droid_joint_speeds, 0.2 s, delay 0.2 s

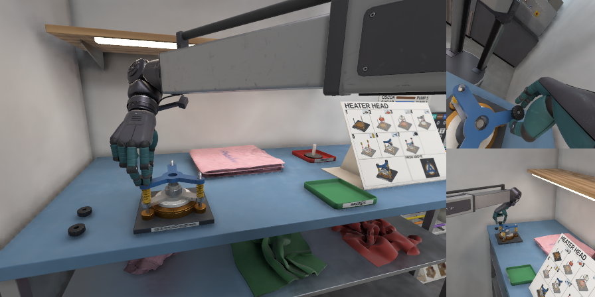R joints -41 87 282 29 -110 -126, 507 507 116, 0 1 -100, -99 13 0, 32, tips 15 24 122, 24 71 123, 7 71 123, -9 31 78, -18 32 70. Torso joints 715. Base. Camera 72 425 291, 95 -18 -26, -18 -98 2

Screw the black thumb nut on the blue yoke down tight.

[0.00, 0.00, 0.000, 0.00, 0.00, 0.00, 0.76, 0.000, 0.023, 0.000, 0.000, -0.029, 0.000, 0.000, -0.021, 0.000, 0.000, 0.000, 0.000, 0.000, 0.000, 0.000, 0.000, 0.000, 0.000, 0.00]
